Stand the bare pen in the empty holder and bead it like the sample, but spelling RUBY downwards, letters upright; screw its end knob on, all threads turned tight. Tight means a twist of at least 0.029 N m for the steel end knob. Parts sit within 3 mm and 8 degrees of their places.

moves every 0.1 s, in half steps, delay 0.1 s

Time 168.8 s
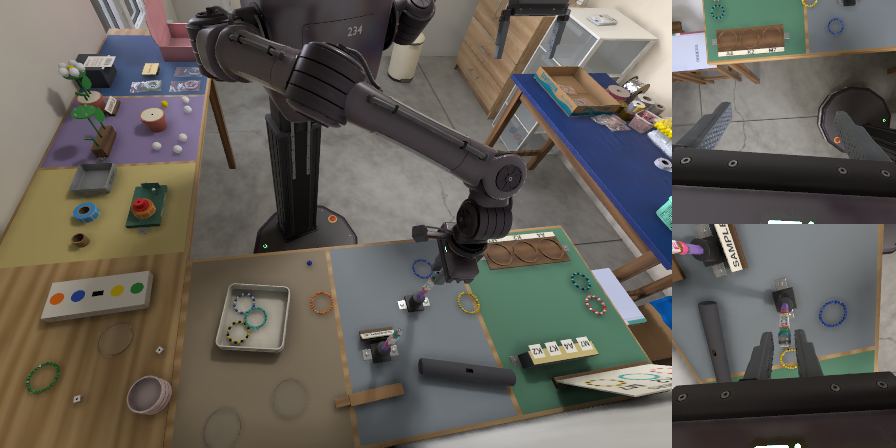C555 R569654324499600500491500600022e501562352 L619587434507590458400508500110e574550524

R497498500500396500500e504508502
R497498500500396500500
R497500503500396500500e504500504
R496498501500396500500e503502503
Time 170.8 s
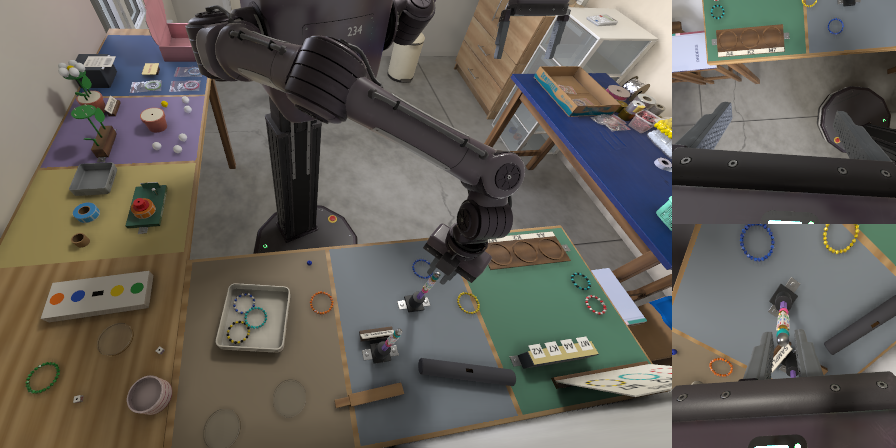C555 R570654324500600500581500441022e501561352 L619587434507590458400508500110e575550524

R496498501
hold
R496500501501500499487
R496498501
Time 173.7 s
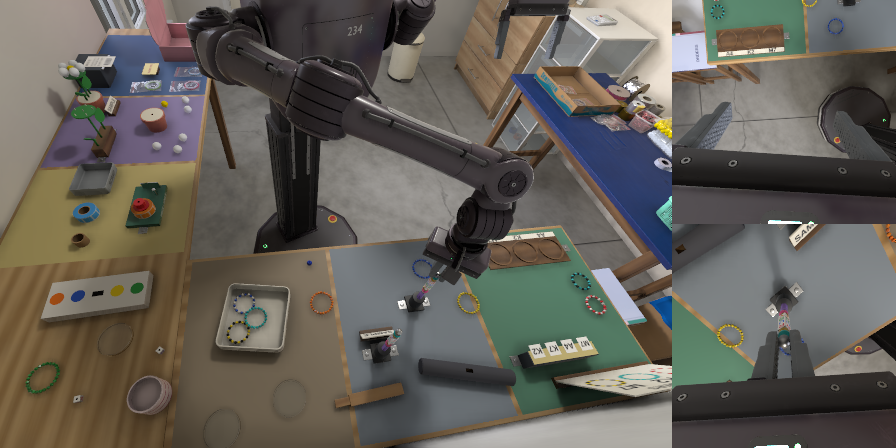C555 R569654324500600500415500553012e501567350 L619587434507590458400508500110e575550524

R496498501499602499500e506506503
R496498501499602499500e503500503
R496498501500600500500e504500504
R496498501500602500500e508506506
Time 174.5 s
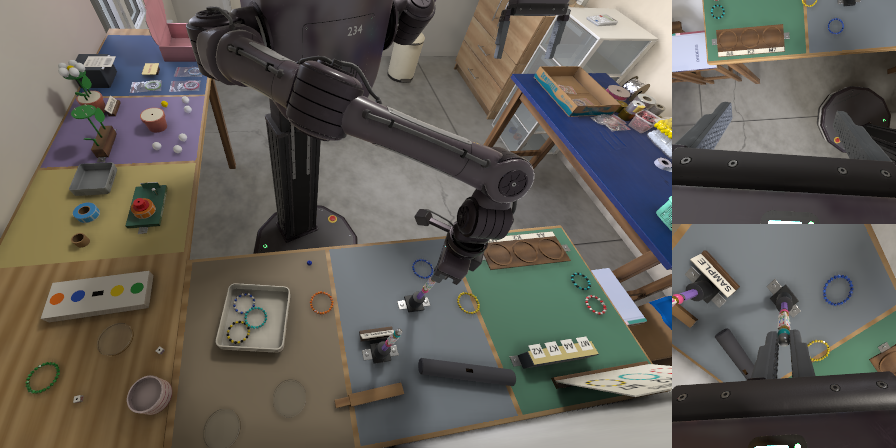C555 R570654324500600500552500585012e501567350 L619587434507590458400508500110e575550524

R496498501500596500500
R496498501500574500500
R496498501500546500500
R494500503500516500500
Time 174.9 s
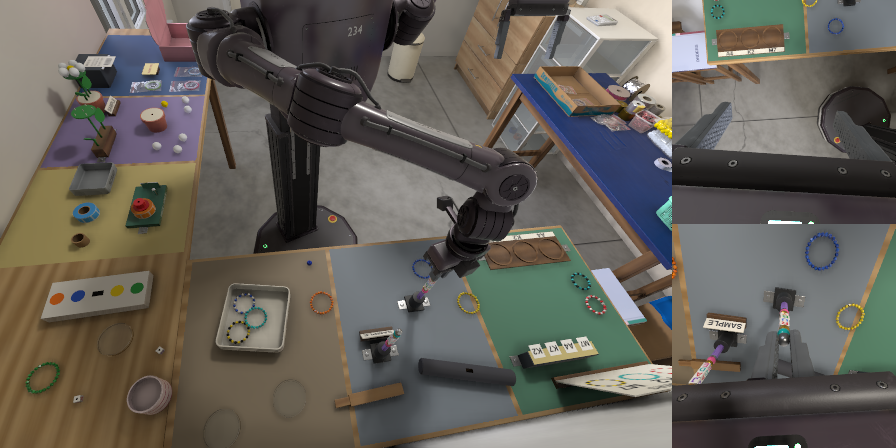C555 R570654324500600500595500533012e501570350 L619587434507590458400508500110e575550524

R496500501499496499515
hold
hold
hold
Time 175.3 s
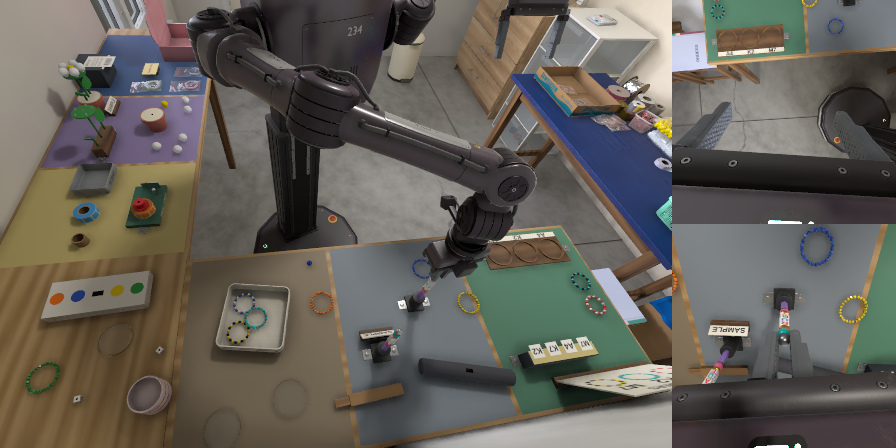C555 R569654324500600500596500527012e501570349 L619587435507590458400508500110e575550524

hold
hold
hold
hold
hold
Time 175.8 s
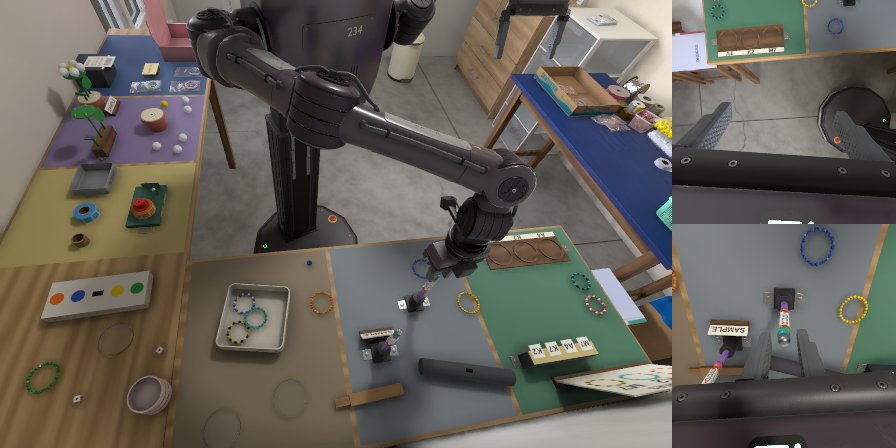C555 R569654324500600500596500528027e501570349 L619587434507590458400508500110e575550524

hold
R496478501e504482507
R494460503500498500500e503466509
R487452504497492497500e485458495
R479454503496486493500e460458477
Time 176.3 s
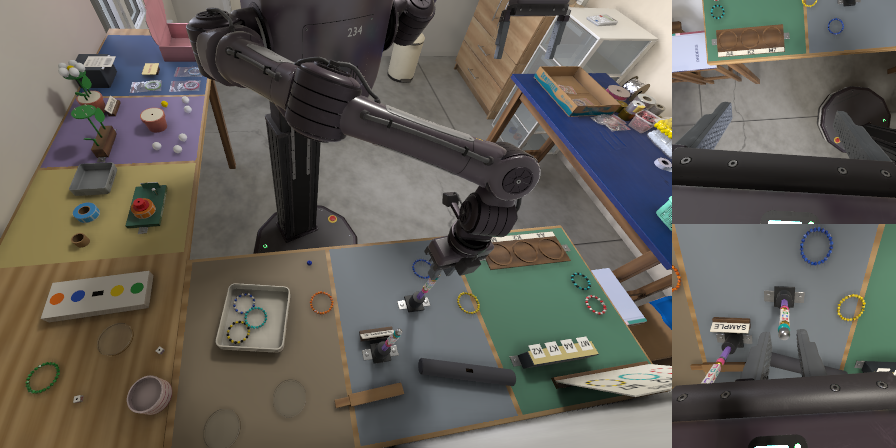C555 R569650324500600500596500528027e500566350 L619587434507590458400508500110e575550524

R462458503493480490500
R450464502489474488500
R443474504488470487500
R442484505488468487500
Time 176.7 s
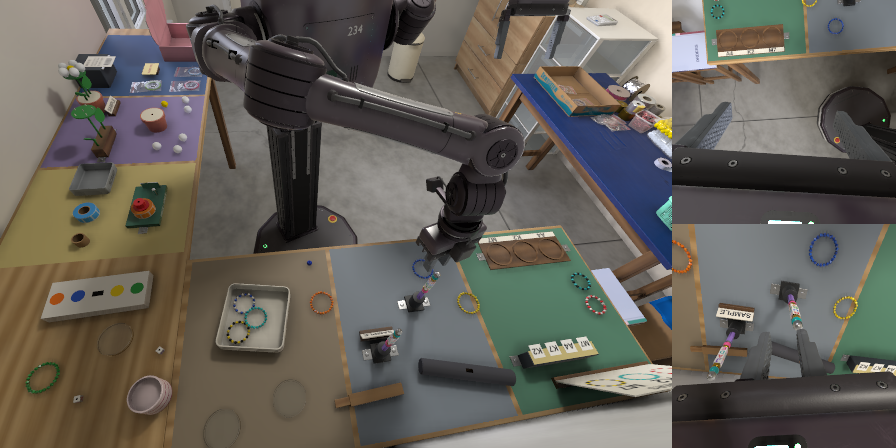C555 R562641325507600494591496542027e485557342 L619587434507590458400508500110e575550524

R442494508486470488500
R442502508485472490500
R446506507486474491500
R453506505488478492500
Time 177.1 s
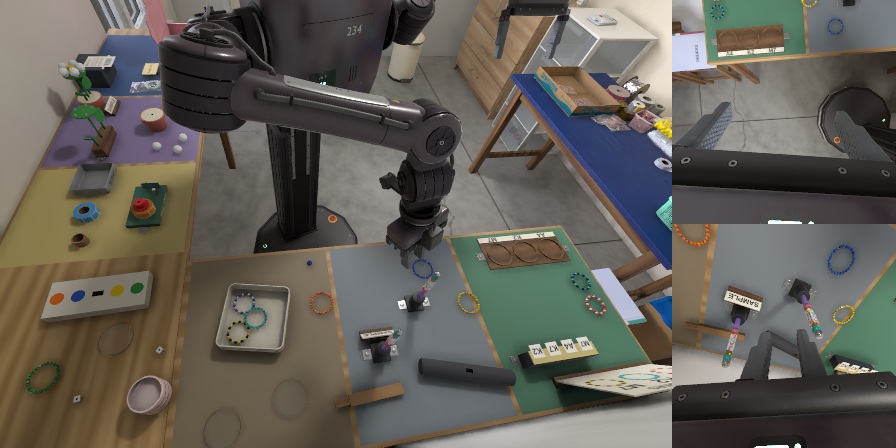C555 R550639325519597486578494563027e465554335 L619587434507590458400508500110e575550524

R460506504492484494500
R469506505496490498500
R481504504
R493500501500500500500
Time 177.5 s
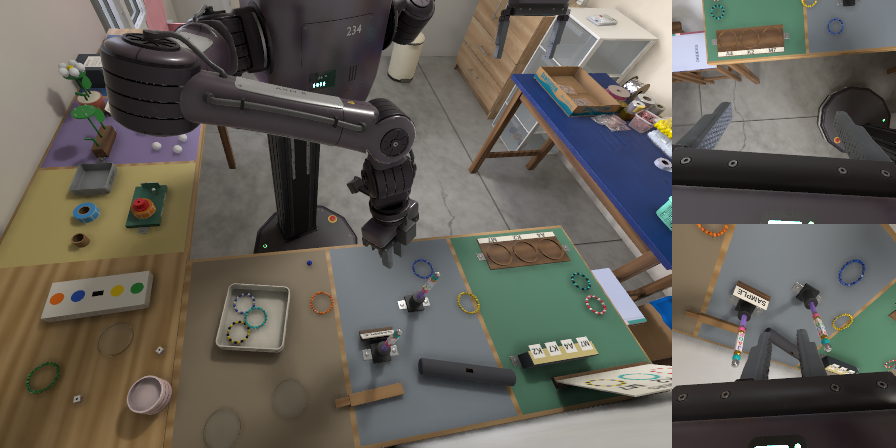C555 R541640326525595483569495573027e453555334 L619587434507590458400508500110e575550524

hold
hold
hold
hold
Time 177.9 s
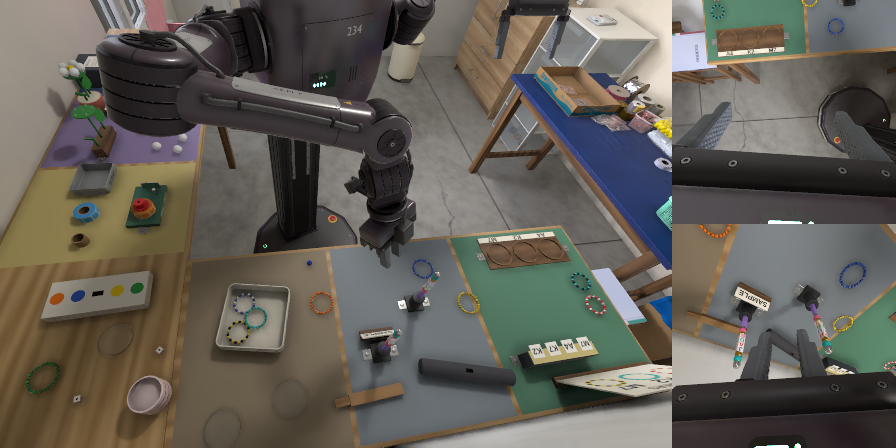C555 R541641326525595483569495573027e452555334 L619587434507590458400508500110e575550524

hold
hold
hold
hold
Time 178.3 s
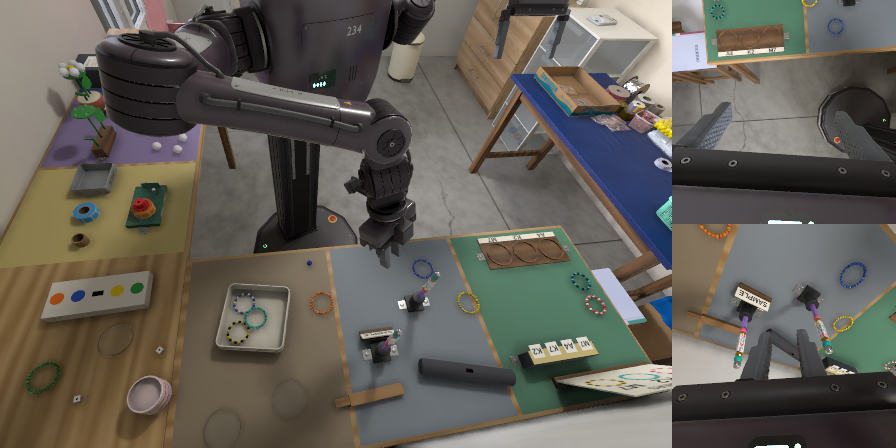C555 R541641326525595483569495573027e452555334 L619587434507590458400508500110e575550524

hold
hold
hold
hold
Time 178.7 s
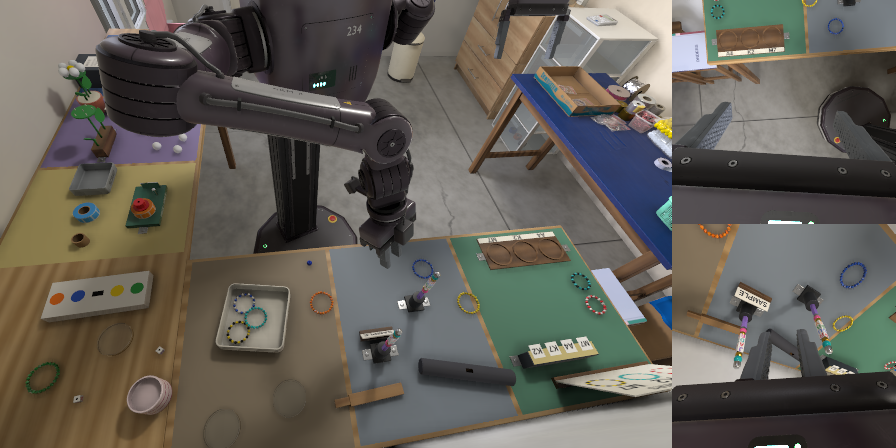C555 R541641326525595483569495573027e452555334 L619587434507590458400508500110e575550524

done
